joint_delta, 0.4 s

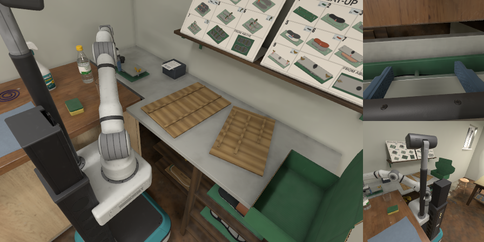R joints -58 51 51 -4 76 58, 445 598 42, 8 0 -100, -3 100 -1, 100. Torso joints 408. Base. Camera -182 -516 711, 57 46 -68, 68 -73 8

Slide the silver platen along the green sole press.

R511516470468490493499 B500500500
